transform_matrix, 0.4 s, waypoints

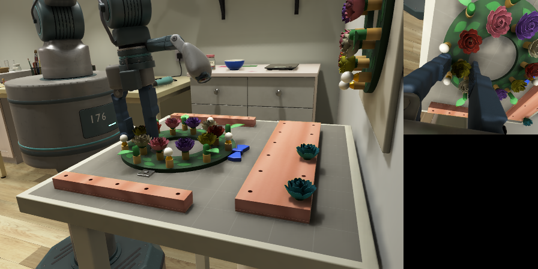R 525 -173 835, 9 2 -100, 96 27 9, 40. Camera 942 -617 1024, -52 80 -31, 84 53 -5
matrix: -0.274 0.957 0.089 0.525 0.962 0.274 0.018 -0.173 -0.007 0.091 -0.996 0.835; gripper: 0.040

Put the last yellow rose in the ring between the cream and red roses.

matrix: -0.274 0.958 0.088 0.524 0.962 0.274 0.018 -0.173 -0.007 0.090 -0.996 0.834; gripper: 0.031
